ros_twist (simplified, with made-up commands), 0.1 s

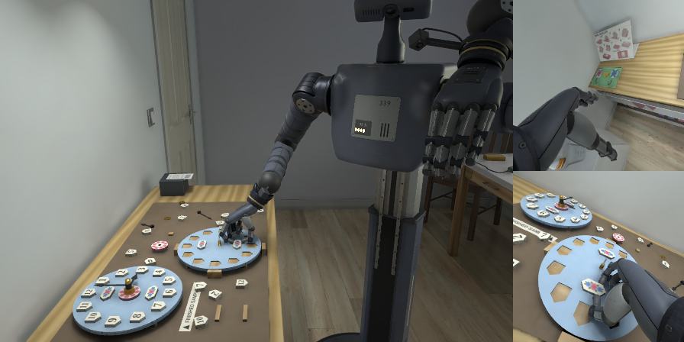R 319 -331 34, 23 19 -95, 65 -76 0, 13, tips 17 28 106, 17 66 108, 6 45 63, -10 43 56, -22 42 51. L 475 268 456, 0 0 -100, -100 0 0, 96, tips 15 12 123, 21 -106 124, 4 -106 125, -13 -107 122, -28 -104 102. Base. Camera 1042 403 607, -71 -64 -30, -66 75 -2

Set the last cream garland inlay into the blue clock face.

right_twist: {linear: {x: 0.000, y: 0.000, z: 0.000}, angular: {x: 0.00, y: 0.00, z: 0.00}}
right_gripper: {position: 0.017}
right_thumb: {thumb_x: 0.000, thumb_y: 0.000, thumb_z: 0.000}
right_index: {index_x: 0.000, index_y: 0.000, index_z: 0.000}
right_middle: {middle_x: 0.000, middle_y: 0.000, middle_z: 0.000}
right_ring: {ring_x: 0.000, ring_y: 0.000, ring_z: 0.000}
right_little: {little_x: 0.000, little_y: 0.000, little_z: 0.000}
left_twist: {linear: {x: 0.000, y: 0.000, z: 0.000}, angular: {x: 0.00, y: 0.00, z: 0.00}}
left_gripper: {position: 0.096}
left_thumb: {thumb_x: 0.000, thumb_y: 0.000, thumb_z: 0.000}
left_index: {index_x: 0.000, index_y: 0.000, index_z: 0.000}
left_middle: {middle_x: 0.000, middle_y: 0.000, middle_z: 0.000}
left_ring: {ring_x: 0.000, ring_y: 0.000, ring_z: 0.000}
left_little: {little_x: 0.000, little_y: 0.000, little_z: 0.000}
cmd_vel: {linear: {x: 0.000, y: 0.000}, angular: {z: 0.00}}
